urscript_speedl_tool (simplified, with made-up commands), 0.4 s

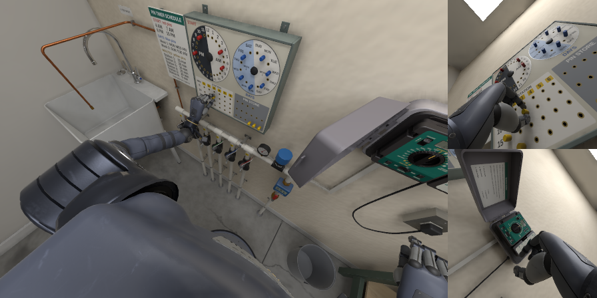R 447 432 17, 65 32 69, -5 -88 46, 11, tips 15 28 125, 16 64 125, 6 44 75, -10 40 66, -21 39 60. L -55 455 617, 60 0 80, 0 100 0, 3, tips 15 -34 125, 16 -60 126, 7 -45 62, -9 -43 56, -22 -42 51. Base. Head 36 55. Camera 1517, 0 82 57, 100 0 0

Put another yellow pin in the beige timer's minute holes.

right: speedl(in_tool([0.000, 0.000, 0.000, 0.00, 0.00, 0.00]), a=5)
right: rq_move(227)
right: set_thumb([0.000, 0.000, 0.000])
right: set_index([0.000, 0.000, 0.000])
right: set_middle([0.000, 0.000, 0.000])
right: set_ring([0.000, 0.000, 0.000])
right: set_little([0.000, 0.000, 0.000])
left: speedl(in_tool([0.000, 0.000, 0.000, 0.00, 0.00, 0.00]), a=5)
left: rq_move(228)
left: set_thumb([0.001, 0.010, 0.000])
left: set_index([-0.002, -0.013, 0.000])
left: set_middle([0.000, 0.003, 0.010])
left: set_ring([-0.002, 0.003, 0.010])
left: set_little([-0.001, 0.000, 0.006])
set_base([0.000, 0.000, 0.000])
set_head([0.00, 0.00])
